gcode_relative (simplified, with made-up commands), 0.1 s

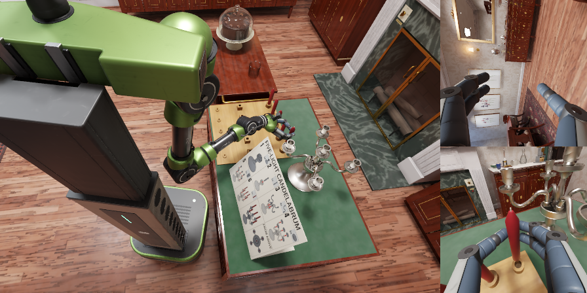R 318 -621 955, -10 -94 -34, -99 10 0, 13, tips 0 -16 145, 12 14 146, -12 15 147. L 501 326 1083, 95 24 -18, -17 -4 -98, 80, tips 0 49 146, 12 -48 147, -12 -48 147. Base. Camera -347 -345 1817, 53 5 -85, 12 -99 2

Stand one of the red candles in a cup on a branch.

T1 G91 G1 X-4.4 Y-6.6 Z20.9 A0.0 B0.0 C0.0 S0.0
T2 G91 G1 X0.0 Y0.0 Z0.0 A0.0 B0.0 C0.0 S79.9
